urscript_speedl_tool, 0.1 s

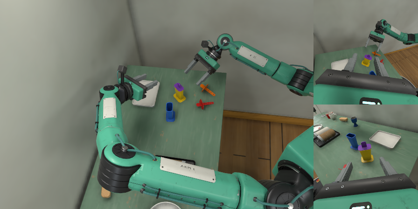R 57 1046 851, -71 51 -48, -56 -1 83, 80. L -126 902 733, 61 41 68, 75 -4 -65, 50. Camera 1140, -9 82 56, 99 11 0

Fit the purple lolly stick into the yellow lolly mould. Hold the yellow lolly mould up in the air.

speedl(in_tool([-0.002, -0.003, -0.085, 0.00, 0.00, 0.00]), a=5) # right
rq_move(69) # right
speedl(in_tool([0.000, 0.000, 0.001, 0.00, 0.00, 0.00]), a=5) # left
rq_move(139) # left
